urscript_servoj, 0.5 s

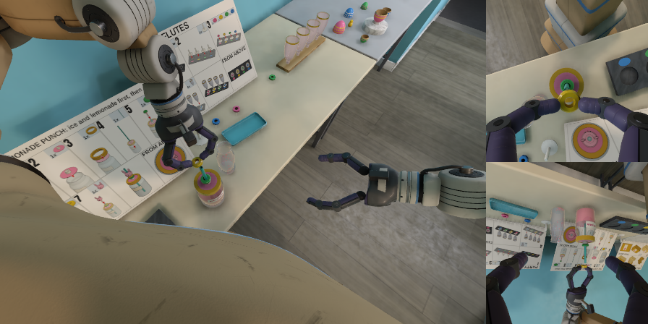R joints 58 51 -83 112 -31 11 -39, 324 -68 209, 0 87 -50, -100 0 0, 99, tips 0 -58 146, 0 57 146. L joints 86 47 -87 130 -79 9 138, 256 209 220, -17 -25 -95, -82 58 0, 19, tips 0 21 130, 0 -15 131. Torso joints 571. Base. Camera 77 24 661, 44 17 -88, 37 -93 0
servoj([1.0075, 0.8827, -1.4530, 1.9575, -0.5409, 0.1944, -0.6821]) # right
rq_move(56) # right
set_thumb([0.000, -0.058, 0.146]) # right
set_index([0.000, 0.057, 0.146]) # right
servoj([1.5032, 0.8267, -1.5160, 2.2647, -1.3749, 0.1650, 2.4040]) # left
rq_move(216) # left
set_thumb([0.000, 0.021, 0.130]) # left
set_index([0.000, -0.015, 0.131]) # left
set_torso([0.571])
set_base([0.000, 0.000, 0.0000])

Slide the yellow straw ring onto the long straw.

servoj([1.0066, 0.8825, -1.4534, 1.9561, -0.5402, 0.1949, -0.6836]) # right
rq_move(55) # right
servoj([1.5165, 0.7910, -1.6322, 2.2526, -1.2823, 0.1083, 2.4145]) # left
rq_move(246) # left
set_thumb([0.000, 0.018, 0.129]) # left
set_index([0.000, -0.011, 0.129]) # left
set_base([0.000, 0.000, 0.0002])
